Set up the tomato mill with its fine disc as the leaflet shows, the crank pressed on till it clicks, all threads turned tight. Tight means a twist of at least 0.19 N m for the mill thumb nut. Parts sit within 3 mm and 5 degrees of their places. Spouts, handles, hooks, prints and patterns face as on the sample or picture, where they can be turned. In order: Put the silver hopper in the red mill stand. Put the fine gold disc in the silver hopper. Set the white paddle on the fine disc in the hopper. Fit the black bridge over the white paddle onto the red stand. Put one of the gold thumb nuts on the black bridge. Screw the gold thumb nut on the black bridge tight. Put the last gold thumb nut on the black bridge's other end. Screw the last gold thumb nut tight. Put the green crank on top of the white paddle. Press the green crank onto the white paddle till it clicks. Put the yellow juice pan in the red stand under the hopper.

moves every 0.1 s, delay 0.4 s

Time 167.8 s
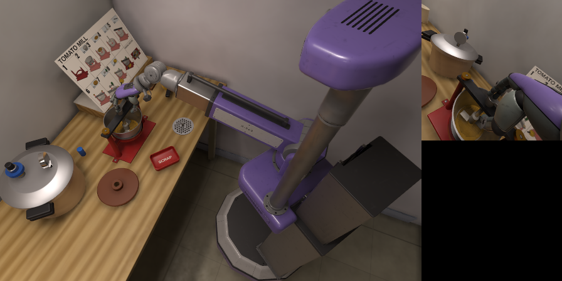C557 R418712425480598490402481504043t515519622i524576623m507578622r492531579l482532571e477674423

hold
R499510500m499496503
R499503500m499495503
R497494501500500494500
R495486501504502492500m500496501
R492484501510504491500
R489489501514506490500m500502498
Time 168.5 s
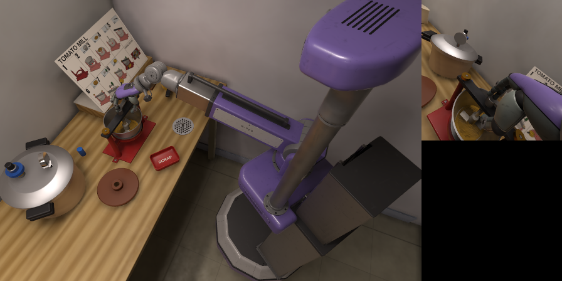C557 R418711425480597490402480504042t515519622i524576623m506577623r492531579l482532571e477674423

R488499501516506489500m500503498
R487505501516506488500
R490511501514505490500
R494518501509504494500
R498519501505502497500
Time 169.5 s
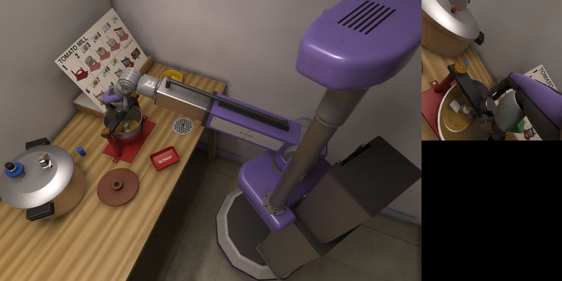C557 R411714427506598520401503514042t515519622i524576623m506576623r492531579l482532571e460668411

hold
Rt500503500i500495500m500496500
Rt500505500i500494500m500495500
Ri500494500m500495500
Rt500504501i500493500m500495500
Rt500503500i500494500m500495500
Rt500504500i500493499m500495500
Rt500505500i500497500m500495500
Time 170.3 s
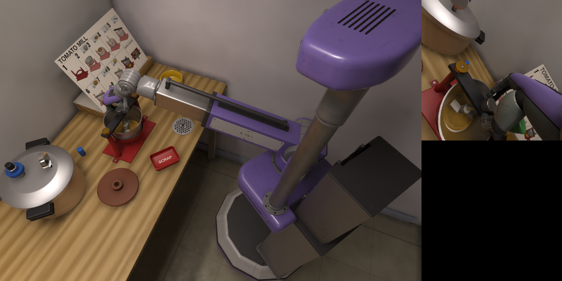C557 R411715427506598520401503514034t515522622i524571623m506572623r492531579l482532571e460669411

Rm500495500
R501499500500504500500t500501500m500499500
R501500500500508500500t501506498i499495499m500497498r500500498l501500499
R501500500500510500500t501512496i499492498m500494497r500499496l501499497
R501499500500509500500t502516495i499491498m500492497l502499496
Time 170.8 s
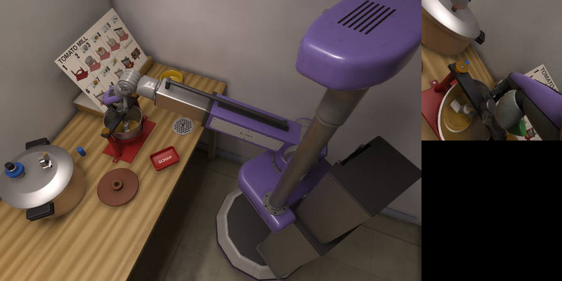C557 R410715427506598520401503514023t515527622i524565623m506565623r492531579l482532571e460669411

R501499500500506500500r500499496l502499496
R501499500501503500500r500499496l502499496
Rr500499496l501499496
Rt501511497i499494499m500495498l501500498
Rt500504499i499498499m500498499r500500501l500500501
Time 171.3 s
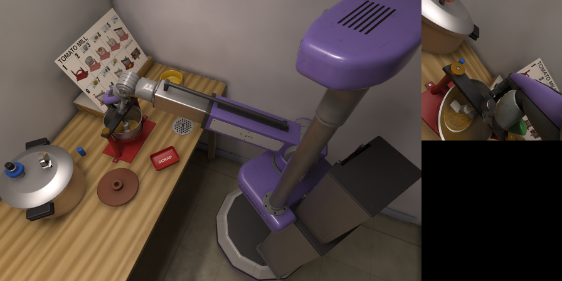C557 R410715427508598519404503526021t515528622i524564623m506564623r492530575l483531567e458669408

Rt500499500i500501500m500501500r500501502l500500502
Rl500500502
Rt500499500i500501500m500501500
Rt500499500l500501501
Rt500497500i500503500m500503500
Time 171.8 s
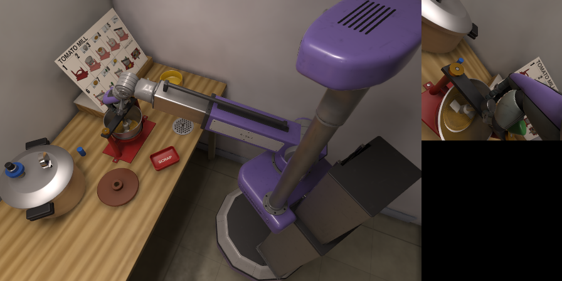C557 R410715427509598519404503528022t515527622i524565623m506564623r492530573l484530564e458669408

Rt500494500i500507500m500508500r500500501l500501502
Rt500492500i500509500m500510500r499500502l500500503
Rt500495500r499501503l499500503
Rt500498500i499504500
Rl500501502
Rl500502503
Rl500501502
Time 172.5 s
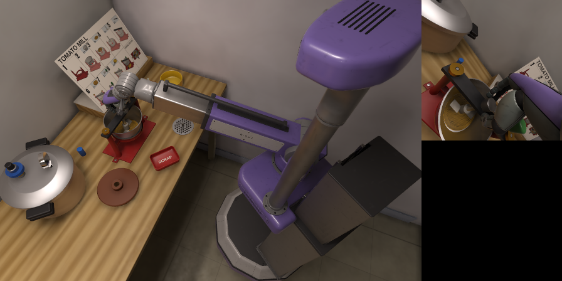C557 R410715427509598519404503528034t515522622i524571623m506571623r492531575l483531566e458669408

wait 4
R501491501
R501481502499501501500
R503466508
R504456515500503502500t500502500i500497500m500498500
R506452528500504504500t500505500i500494500m500494500
R508455538500506506500i500494500
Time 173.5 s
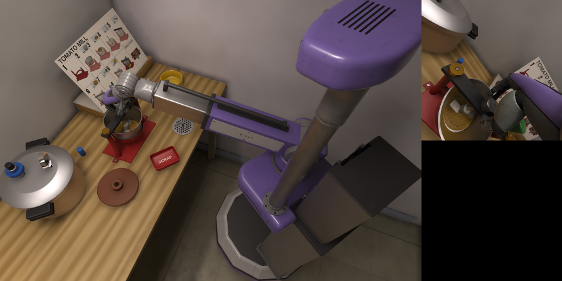C557 R410714427509598519404503528042t515519622i523576623m506576623r491532578l482532570e458668408

R511463549499508507500t500505500i500494500m500494500
R512472555500509508500t500504500m500496500
R513482559500509508500t500501500i500498500m500499500
R513490561501509509500t501505499i500497499m500497499r500499499
R513498562501510509500t500501500i501500500m500499500r500499500
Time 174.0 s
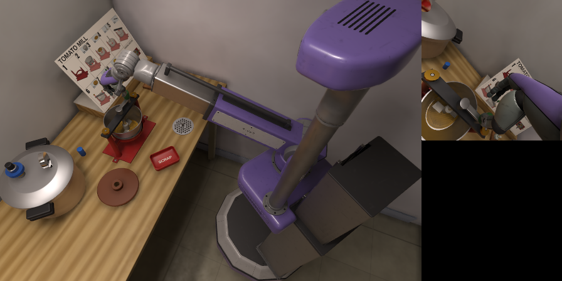C557 R412697435506598518405500532036t515522622i523572623m506573623r491532578l482532570e460653415

R513505562501510509500t500502500i500499500m500498500
R512514559501510509500i500501500m500501500
R512522556502509508500r500500499
R511533551502508507500i500501500
R510542545502507506500
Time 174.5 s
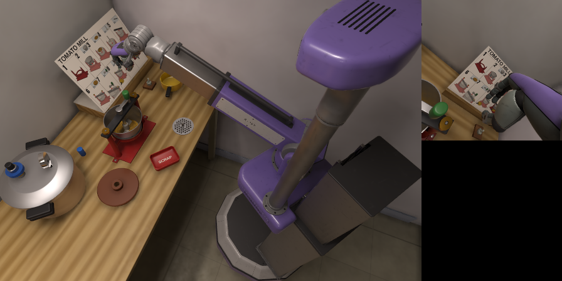C557 R418687464494598518412486546024t515528622i524566623m506567623r491531578l482532570e468650435

R508549537502507506500
R508553530502506505500
R507555524502504504500
R506555519501503503500
R504546514501502502500
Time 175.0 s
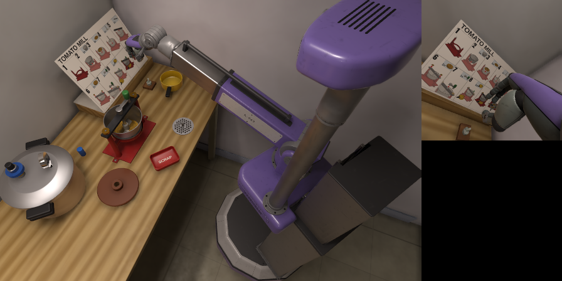C557 R422697489485597521421476557025t515528622i524567623m506568623r491531578l482532570e474663453

R503534509501502501500
R502518504
hold
hold
hold
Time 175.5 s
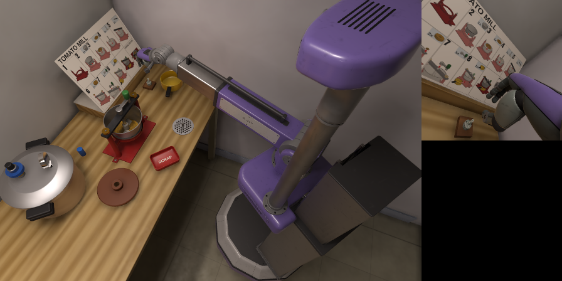C557 R425725503480595524428469562025t515528622i524568623m506568623r491531578l482532570e477687460

hold
B499500500
B493497500
B480493500
R503497499500500501500 B465488500
B453483500
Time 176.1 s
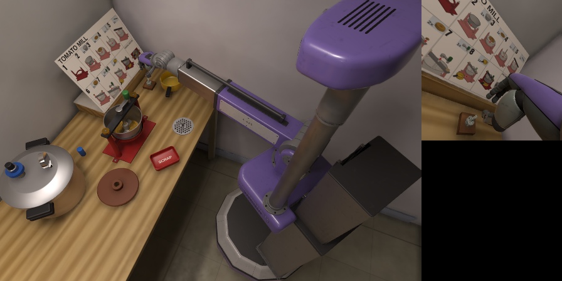C557 R425730504481595525429469563025t515528622i524568623m506568623r491531578l482532570e477692461

B445480500
B442479500
B442480500
B448482501
B457485501
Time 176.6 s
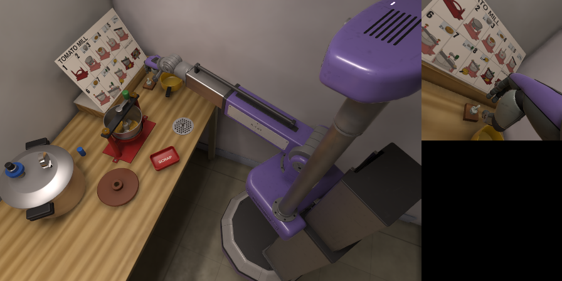C557 R436730495480595525429468563025t515528622i524568623m506568623r491531578l482532570e488691452

B470489500
B484494500
hold
hold
hold
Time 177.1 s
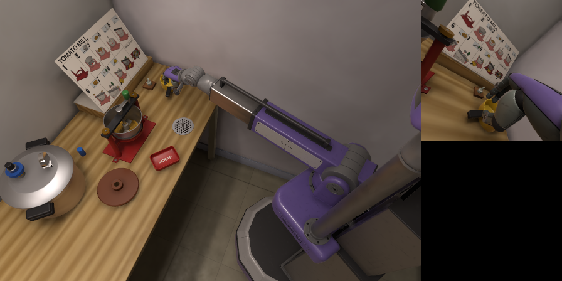C557 R459729477480595525429468563025t515528622i524568623m506568623r491531578l482532570e510692435

hold
R504504511501502502500
R506511523501504503500
R508520538501506505500
R509524544502507506500
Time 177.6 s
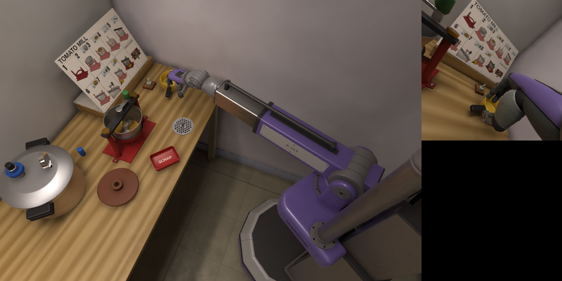C557 R461730475480595525429468563025t515528622i524568623m506568623r491531578l482532570e514692432

R510526546503508506500
R510525543503507506500
R507524532502505504500
R505520519501503503500
R503513508501502501500
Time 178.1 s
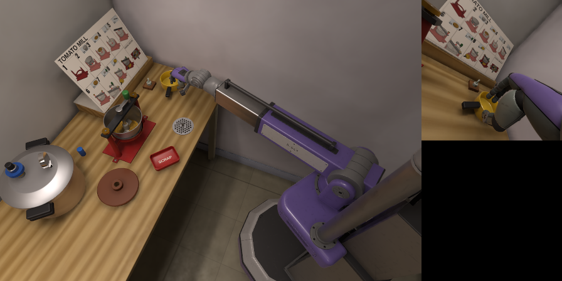C557 R463735485477593527434465566025t515528622i524568623m506568623r491531578l482532570e515699441

R503505503
hold
hold
hold
R498506503
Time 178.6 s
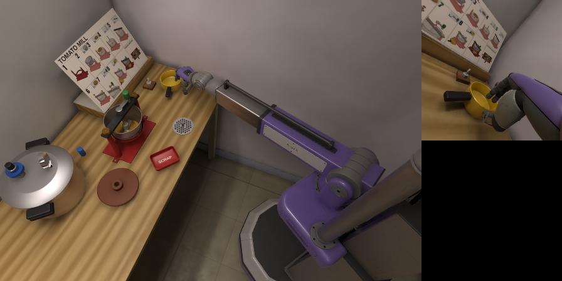C557 R466747501473591532443458570025t515528622i524568623m506568623r491531578l482532570e517711450

R495514506
R493520508
R494520508t500501500i500499500m500499500
R496517506t500505500i500495500m500496500
R498512505m500496500
R499505502t500504500i500495499m500496500
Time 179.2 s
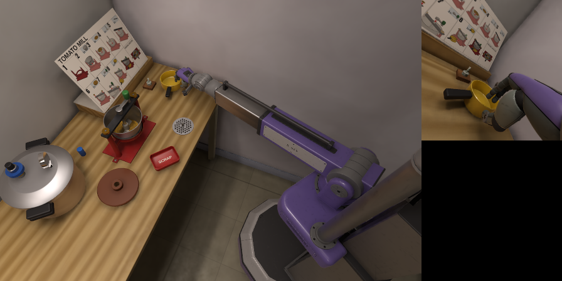C557 R466750502474591533443458570025t515528622i524568623m506568623r491531578l482532570e516714451

R500501501t500504500i500495499m500496500
Rt500504500m500496500
Rt500504500i500499500m500496500
Rt500504500i500504501m500496500
Rt500504500m500496500
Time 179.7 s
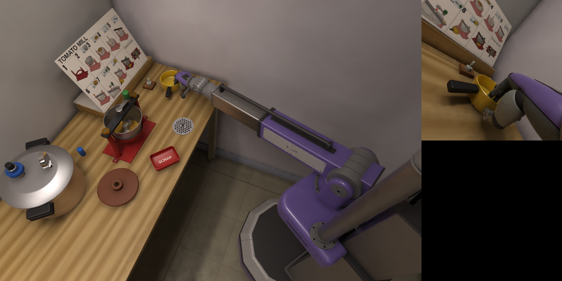C557 R463758505474591533443458571016t515533622i524562623m506564623r491531578l482532570e513720454

Rt500504500m500495500
Rt500504500m501500500
Rt501513494i499492498m500493496r500500498l501500499
Rt503526486i498484496m499486492r500499496l501500497
Rt506534478i497479493m498479488r500499496l502499496
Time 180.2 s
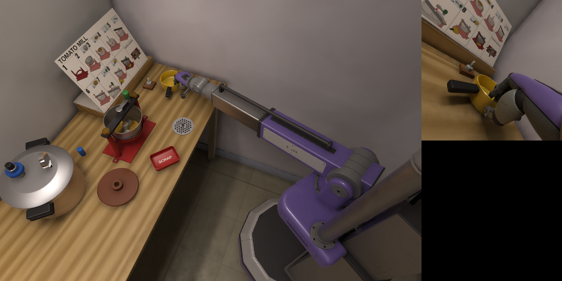C557 R463758505474591533443458570007t515538622i524563623m506558623r491531578l482532570e513721454

Rt505532479i497482494r500499496l502499496
Rt506534478m498479488r500499496l501499496
Rm499480489r500499496l501499496
Rt507535477m499480489r500499496l501499496
Rr500499496l501500497
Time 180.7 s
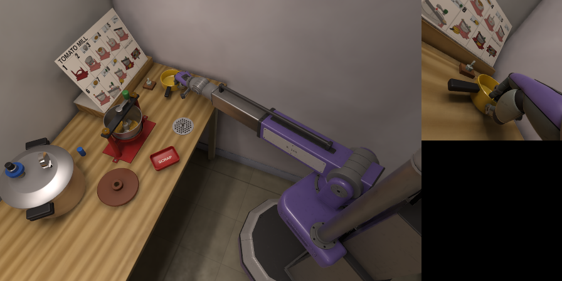C557 R463759505474591533443458571000t515542621i524557622m507556622r491531576l483532567e513721454

Rr500499496l501500497
Rr500499496
Rr500500496l500501498
hold
Rr500500496l500501499
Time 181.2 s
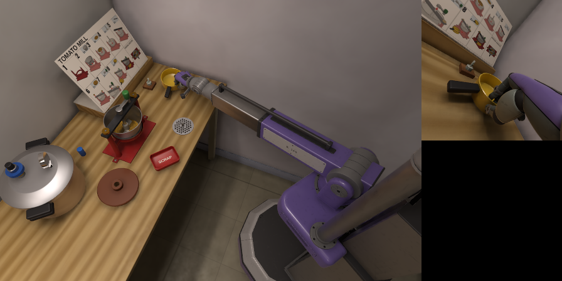C557 R463758505474591533443458571000t515542621i523556621m506555622r492529570l484530560e513721454

hold
hold
R502497500
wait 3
R501496499
R501494499
R501484499
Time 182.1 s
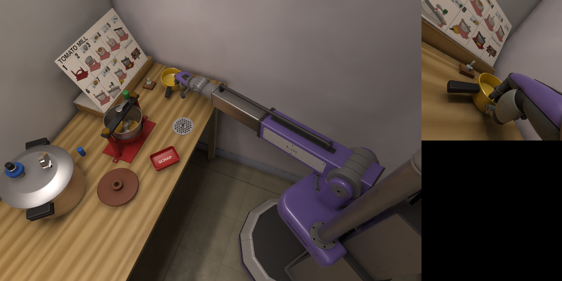C557 R463758505474591533443458571000t515542621i523556621m506555622r492528565l483531556e513720454

R501474500
R502467500
R502469500
R502479500
R501490500
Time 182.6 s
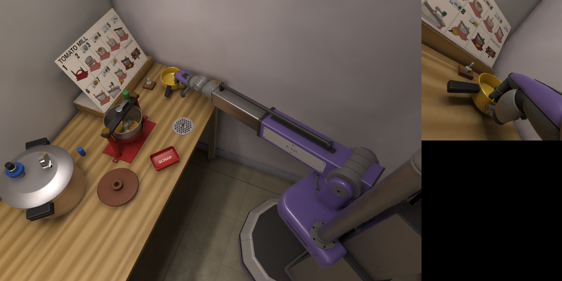C557 R463755505474591533443458571000t515542621i523556621m506555622r492528565l483531556e513719454

hold
hold
hold
hold
hold
